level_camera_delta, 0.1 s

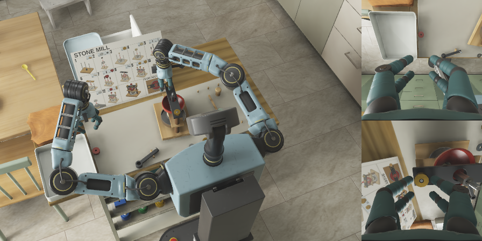R -63 1459 1157, 0 100 0, 19 0 -98, 32, tips 18 -24 131, 19 24 131, -19 24 131, -19 -24 131. L -347 1349 868, 1 100 0, 93 -1 37, 31, tips 19 23 131, 19 -24 131, -19 -24 131, -19 24 131. Base. Camera 1649, 0 83 55, 100 -1 0

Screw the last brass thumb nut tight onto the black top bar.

R506501490500426500499t500499500i500500500m500499500r500500500 L500500500500500500501t500500500i500500500m500500500r500500500 B500500500
